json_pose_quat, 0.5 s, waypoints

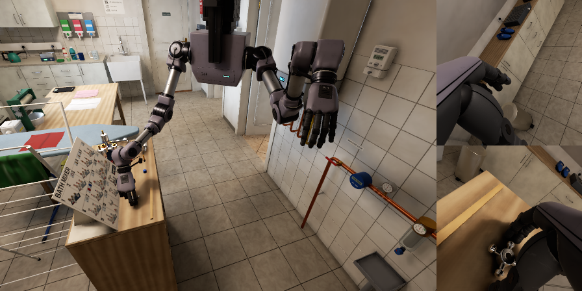R 589 -275 15, 0 0 -100, 80 60 0, 69, tips 15 4 125, 24 88 125, 5 89 125, -11 40 66, -27 37 59. L 593 425 530, 0 0 -100, -100 0 0, 96, tips 15 12 123, 26 -105 124, 5 -106 125, -16 -106 122, -40 -102 103. Base. Camera 1165 312 831, -80 -21 -57, -27 96 3
{"right": {"position": [0.589, -0.275, 0.015], "rotation": [0.000, 0.448, 0.894, -0.001], "gripper": 0.069, "thumb": [0.015, 0.004, 0.125], "index": [0.024, 0.088, 0.125], "middle": [0.005, 0.089, 0.125], "ring": [-0.011, 0.040, 0.066], "little": [-0.027, 0.037, 0.059]}, "left": {"position": [0.593, 0.425, 0.530], "rotation": [0.000, -0.707, 0.707, 0.000], "gripper": 0.096, "thumb": [0.015, 0.012, 0.123], "index": [0.026, -0.105, 0.124], "middle": [0.005, -0.106, 0.125], "ring": [-0.016, -0.106, 0.122], "little": [-0.040, -0.102, 0.103]}, "base": [0.000, 0.000, 0.000]}

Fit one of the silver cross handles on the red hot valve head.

{"right": {"gripper": 0.055, "thumb": [0.015, 0.010, 0.125], "index": [0.023, 0.078, 0.125], "middle": [0.005, 0.080, 0.125]}}
